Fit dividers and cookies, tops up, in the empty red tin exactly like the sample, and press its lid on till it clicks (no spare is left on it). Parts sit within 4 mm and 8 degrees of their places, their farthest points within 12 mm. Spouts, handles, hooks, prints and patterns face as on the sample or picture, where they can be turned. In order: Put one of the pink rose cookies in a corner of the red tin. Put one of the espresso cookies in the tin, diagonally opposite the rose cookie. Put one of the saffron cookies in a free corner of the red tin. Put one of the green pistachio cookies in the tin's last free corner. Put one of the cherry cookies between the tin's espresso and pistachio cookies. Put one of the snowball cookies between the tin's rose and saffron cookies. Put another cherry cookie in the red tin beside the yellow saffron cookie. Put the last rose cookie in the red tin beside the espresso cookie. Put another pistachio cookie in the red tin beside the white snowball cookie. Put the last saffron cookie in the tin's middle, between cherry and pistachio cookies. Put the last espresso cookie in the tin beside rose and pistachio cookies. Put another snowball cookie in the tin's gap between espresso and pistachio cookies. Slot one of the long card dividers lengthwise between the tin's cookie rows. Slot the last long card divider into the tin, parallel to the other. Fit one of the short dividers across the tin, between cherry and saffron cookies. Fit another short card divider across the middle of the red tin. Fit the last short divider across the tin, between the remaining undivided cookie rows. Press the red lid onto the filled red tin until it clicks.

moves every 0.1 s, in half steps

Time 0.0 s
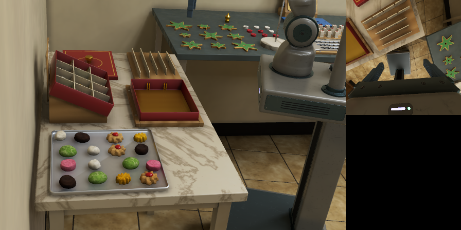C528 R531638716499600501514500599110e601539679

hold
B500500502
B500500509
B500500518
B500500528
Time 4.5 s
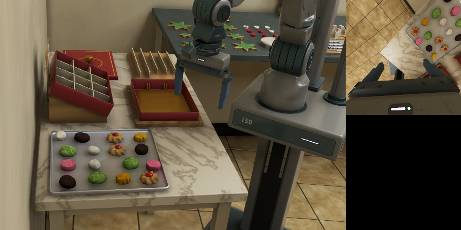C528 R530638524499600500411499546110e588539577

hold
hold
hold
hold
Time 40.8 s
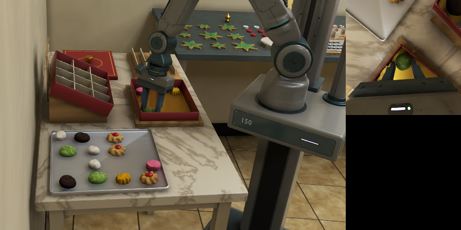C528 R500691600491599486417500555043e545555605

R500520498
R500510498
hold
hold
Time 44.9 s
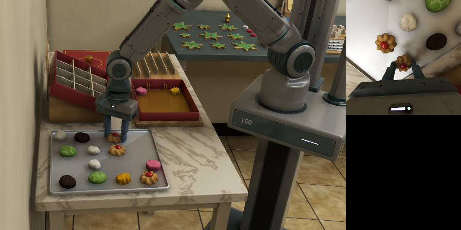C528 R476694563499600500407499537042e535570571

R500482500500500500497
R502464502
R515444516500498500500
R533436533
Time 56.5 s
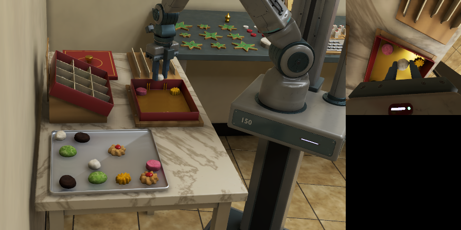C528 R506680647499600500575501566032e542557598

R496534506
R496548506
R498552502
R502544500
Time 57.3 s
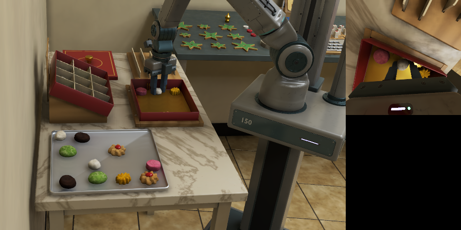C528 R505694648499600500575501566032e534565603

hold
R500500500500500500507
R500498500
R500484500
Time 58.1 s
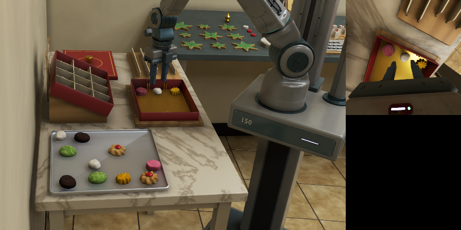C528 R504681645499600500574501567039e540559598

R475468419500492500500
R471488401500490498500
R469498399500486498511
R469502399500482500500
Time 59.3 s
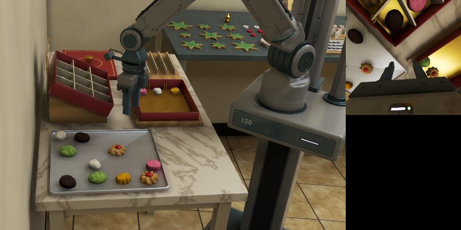C528 R484680581500600500536500593050e547561567

R471502399500480500500
R469504399500484502500
R469504401500486502500
R471502407498490500500e499532456
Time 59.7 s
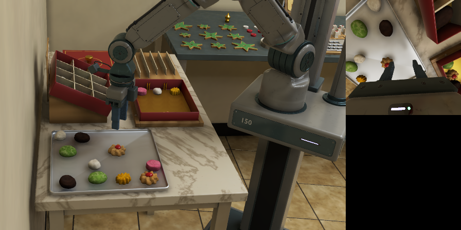C528 R478681559500600500525500597050e547566558

R475502415498492500500e497532460
R482502439
R487502462500498500500
R493500482
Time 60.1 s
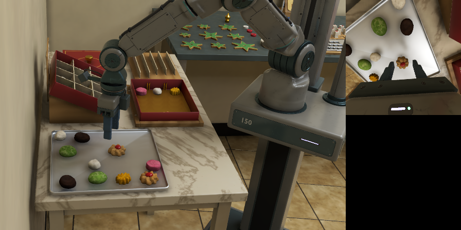C528 R474681548500600500522500598050e546572551

R498500492
hold
hold
hold
hold
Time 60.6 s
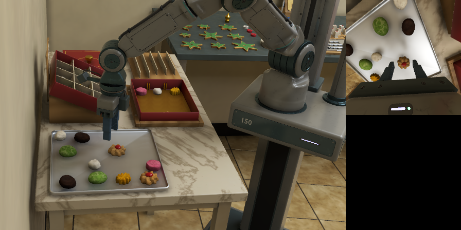C528 R474681547500600500522500598050e546572551

R510510498
R522522493
R528540493
R524552495500500500497
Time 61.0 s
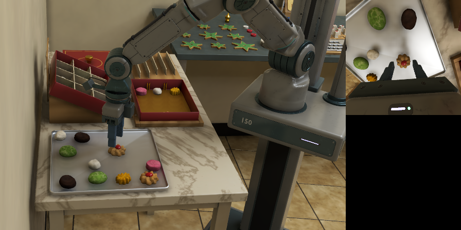C528 R478688546500600500522500597050e547573550

R514550498
R506536498
R500518500500500500497
R500506500
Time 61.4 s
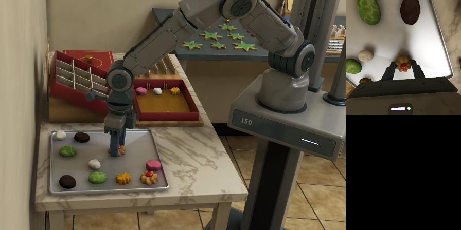C528 R479694546500600500522500598044e545576548

R500502500500500502497
R500500500
R500500500500500500497
hold
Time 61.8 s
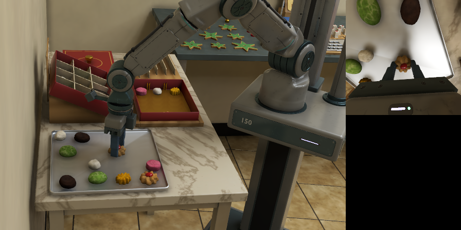C528 R479694546499600500522500598041e545576548

R500498500
R500482500
R502464502
R509446518
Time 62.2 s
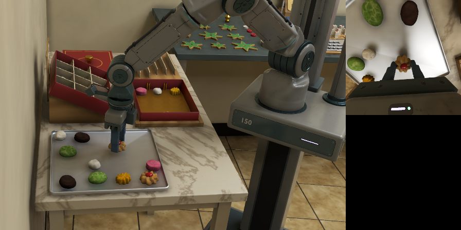C528 R480689546499600500522500598041e546574549

R519438537
R532450565
R543472585
R547488596
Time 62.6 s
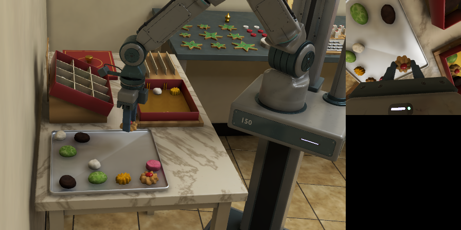C528 R487680561499600500522500598041e552563557

R547496598
R549500596
R549500596
R547500596500500498500
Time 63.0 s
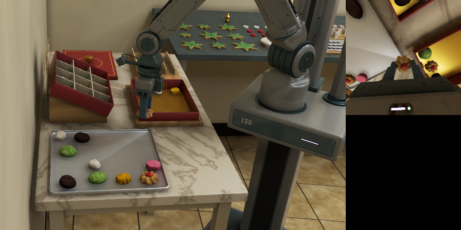C528 R498680582499600500522500598041e554555568

R547500596
R547500596e506480548
R549500594e506482548
R549498594e506482554
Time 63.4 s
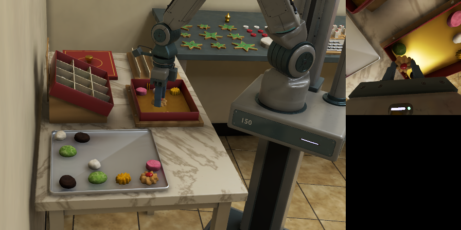C528 R508680603500600500522500598041e555551579

R547500596500498500500e504484556
R547500596
R547500594
R545500589
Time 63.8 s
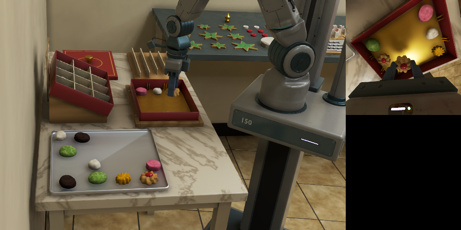C528 R518680623499600499521501598041e556548592

R539500581
R528500559
R519500535
R509500518
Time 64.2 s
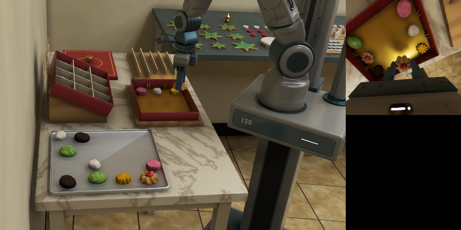C528 R524680635499600500521501598041e556547600

R504500508
hold
hold
hold
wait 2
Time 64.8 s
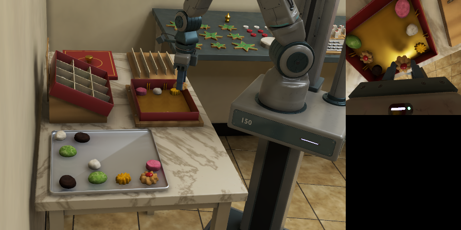C528 R524680635500600500521500598041e556547601

R498514504
R496532506
R496546506
R498552502500500500497
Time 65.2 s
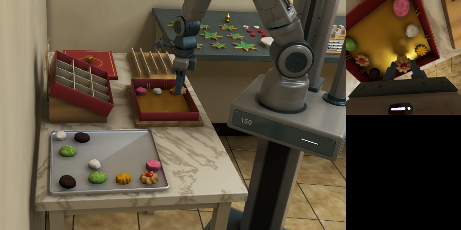C528 R523686636500600500521500598041e551550603

R500544500502500500496
R500534500502500500508
R502520500500500500508
R502510500
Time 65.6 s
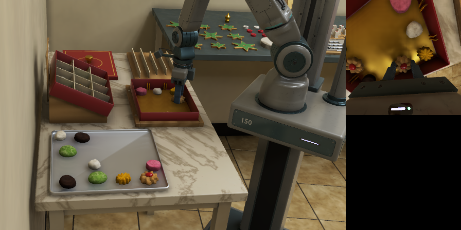C528 R523694636500600500521500598040e545555607

R500502500
hold
hold
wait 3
R500500500500500500510
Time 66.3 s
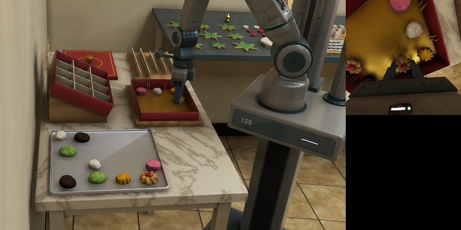C528 R523694636500600500521500598040e545555608

R500498500500500500509
R500484500
R500464498
R498440490
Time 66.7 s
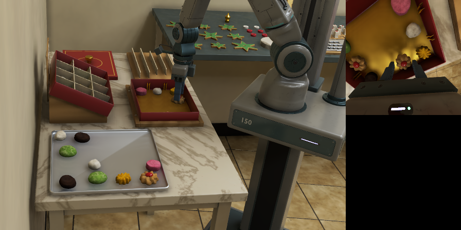C528 R523689636500600500521500598049e548553605

R495428478500498500500
R488444444500496500500
R483470413500494500500
R479490397500492500500
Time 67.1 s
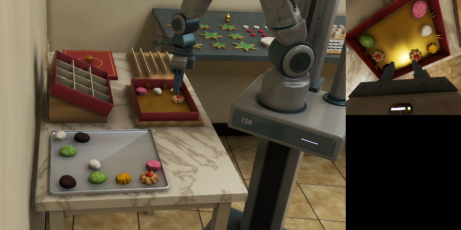C528 R520679622499600500518500598049e558546595

R478500395500492500497
R478502395500490500500
R476504395500486500500
R476504395498484500500
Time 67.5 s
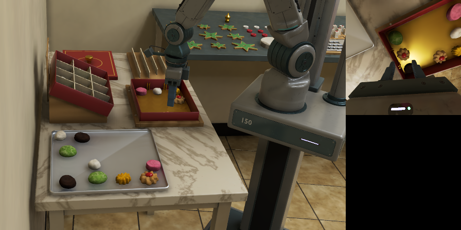C528 R515679599500600501509499600046e561547583

R478504395498482500500
R476502395500482500500e506512444
R476502395500482500500e506516442
R478502395500482500500
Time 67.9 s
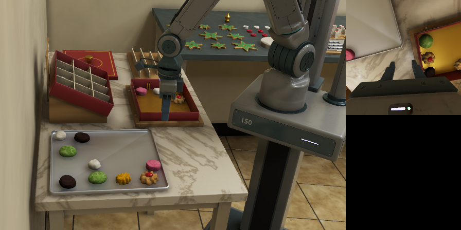C528 R510680576500600500496499600046e562549571

R478502395498482500500
R476504395498484500500
R476504395500488500500
R476504395500490500500
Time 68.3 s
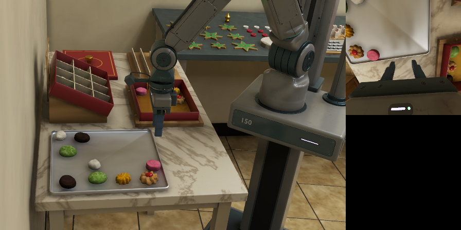C528 R506681553500600501485499599046e562554560

R479502397500490502500
R479502401498492502500
R481502411498496500500
R486502434500498500500
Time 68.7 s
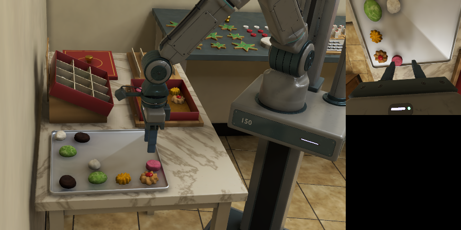C528 R501681533500600500481500598046e562560551

R491502460500498500500
R495500480
R498500492
hold
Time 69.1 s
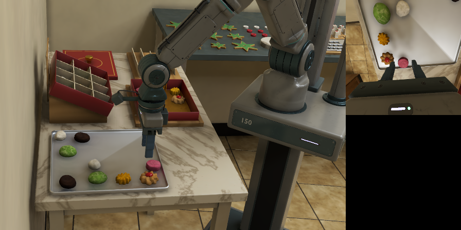C528 R500681529500600500480500598046e562562548

hold
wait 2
R510508502
R522522503
R526540503
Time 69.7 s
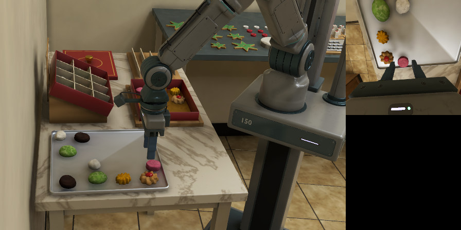C528 R503684529500600500480500598046e562562548

R524552503
R514548504
R506534502500500500497
R502518500498500500496
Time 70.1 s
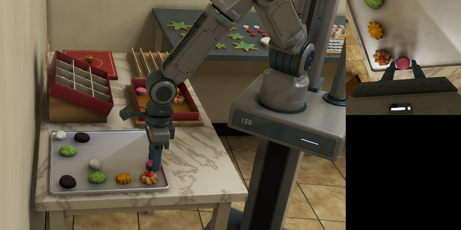C528 R506693530500600500480500598043e560566545

R500508500500500500497
R498502500500500500500
R500502500500500500497
hold
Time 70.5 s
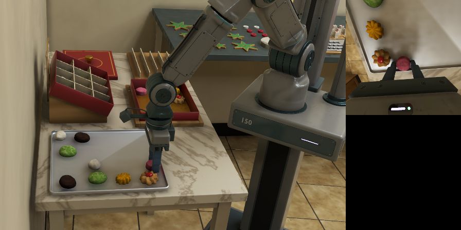C528 R506694530500600500480500598039e559566545

hold
R500484500
R500464504
R505442522
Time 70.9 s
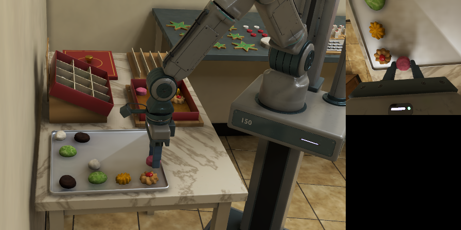C528 R506689531500600500480500598039e561564546

R512434546e533452537
R518448573e528452547
R523472595e514458556
R524490609e502466558
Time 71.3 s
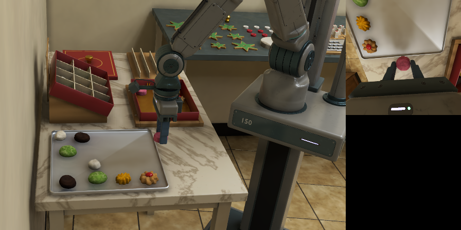C528 R510680547499600500480500598039e566554556

R524498609e498470556
R526500609e496476556
R526500609e496478556
R526500609e496480556
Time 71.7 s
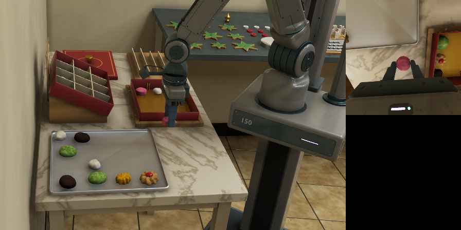C528 R515680571499600499480500598039e565549569

R526500607e494482556
R526500607e494486556
R526500607e494488556
R526500607500500500500e494490556
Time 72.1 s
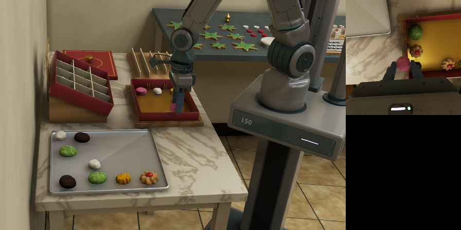C528 R521680595499600500480500598039e564545582

R526500607e494494554
R523500603
R521500591
R516500567
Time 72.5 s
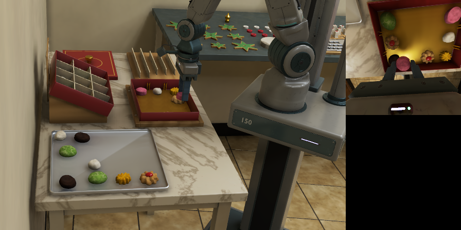C528 R526680616499600499480500598039e563544593

R509500542
R505500520
R502500508
R500500504
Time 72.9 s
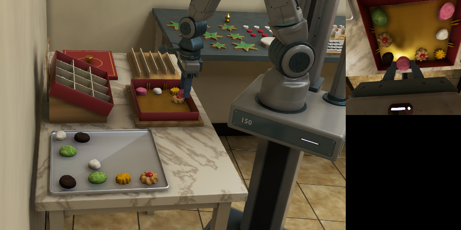C528 R527680620499600500480500598039e563544596

hold
hold
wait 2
R498516502
R496532506
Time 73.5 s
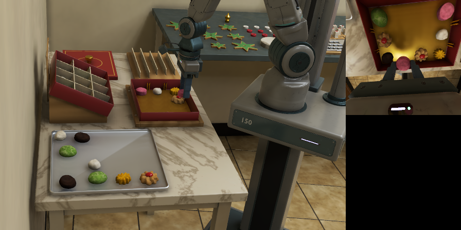C528 R527681620499600500480500598039e561545597

R496546506
R498552502
R500546500
R500534500
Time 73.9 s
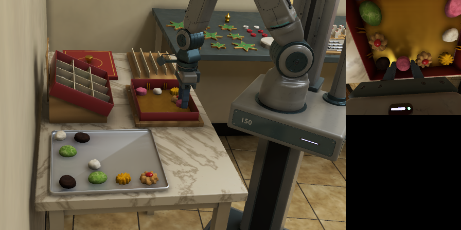C528 R526691621500600500480500598039e551550601

R502520500
R502510500
hold
hold
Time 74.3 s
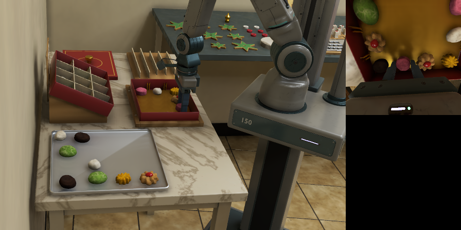C528 R526694621499600500480500598039e549552604

R500500500500500500507
R500498500
R500484498
R498464498
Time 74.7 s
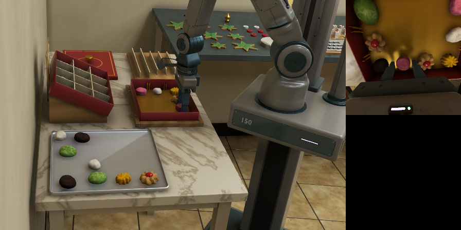C528 R526693621499600500480500598046e550551603

R494440492
R485428482
R467442457
R448468432
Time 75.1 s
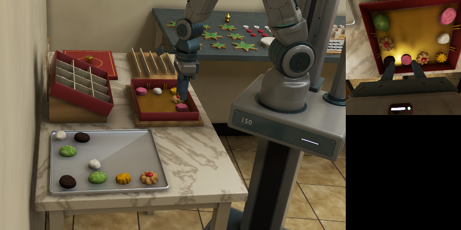C528 R523680616499600500480500598046e561545594

R433490418
R431500416500500500504
R431502416
R429500418500500500500
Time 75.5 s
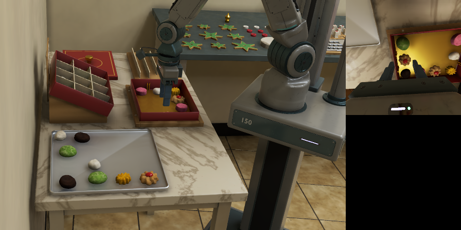C528 R508679598500600500480500598050e558548583

R427502420
R425502422
R425502424
R423502424e470540451
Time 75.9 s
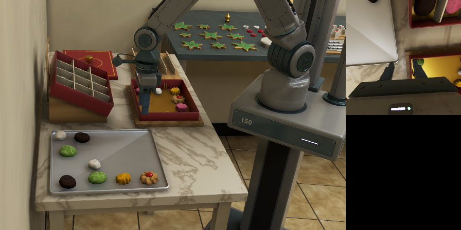C528 R493679582500600500480500598050e552555572

R421504425
R420504427
R420504429
R420504429
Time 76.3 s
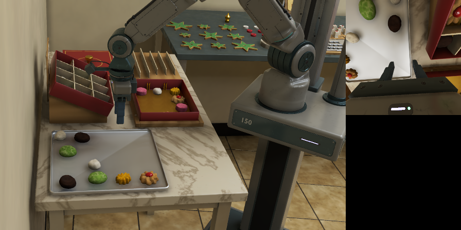C528 R475679566500600500480500598050e544565563

R418504431
R416504433
R416504433
R416506433
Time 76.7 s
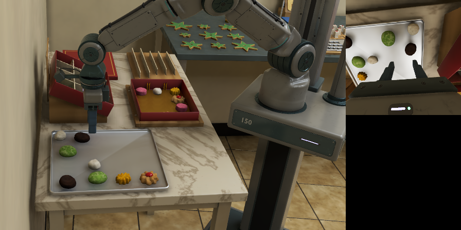C528 R458680551500600500480500598050e535580558

R420506439
R426504446
R445502460
R465502475
